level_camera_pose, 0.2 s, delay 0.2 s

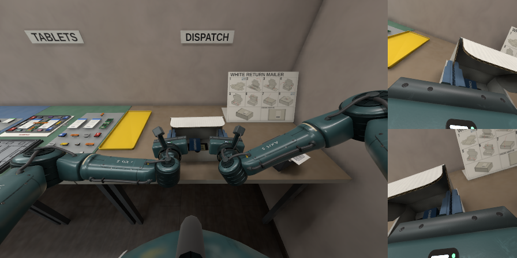R 113 337 408, 4 18 98, 100 5 -5, 3. L -87 334 403, -10 18 98, 99 -8 11, 3. Base. Head -1 38. Camera 1289, 0 61 79, 100 0 0
R528584352504518598600505495003 L478584351490518598599492511003 B500500500 E500500

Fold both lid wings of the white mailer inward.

R528585352505519598600505494004 L479584350489520597599493513020
